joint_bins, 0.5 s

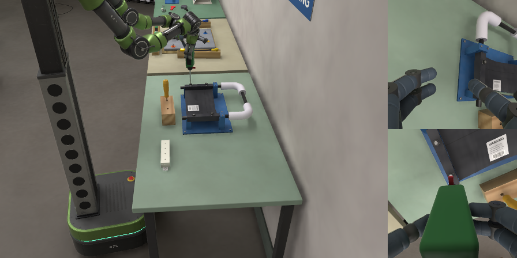R joints -30 27 75 28 -70 149, 560 138 265, -12 9 -99, -46 -89 -2, 36, tips 0 -28 129, 12 25 129, -12 25 129. L joints 31 26 53 69 -105 48, 610 325 209, 38 -49 -79, -15 -87 47, 41, tips 0 30 145, 12 -29 146, -12 -29 146. Torso joints 833. Base. Camera 182 -1633 1049, 18 80 -57, 97 -22 -1

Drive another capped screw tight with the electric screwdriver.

128 129 120 130 134 124 42 128 128 127 128 128 129 128 128 128 128 130 125 128 129 127 84 128 128 128 128 128 128 128 128 128 128 128 128 128
